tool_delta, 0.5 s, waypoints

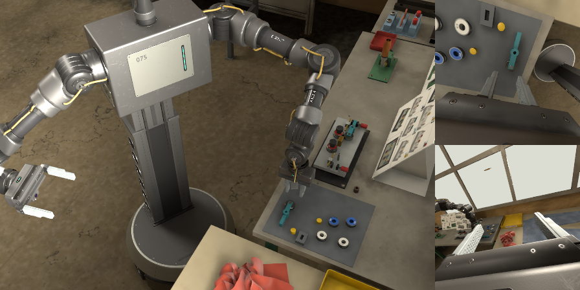R -448 972 750, 96 7 -26, -27 5 -96, 110. L 202 1333 1017, 0 100 0, -89 0 46, 40. Camera 1435, -3 73 68, 100 5 0

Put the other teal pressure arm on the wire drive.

R500500500 L545509551500501500500
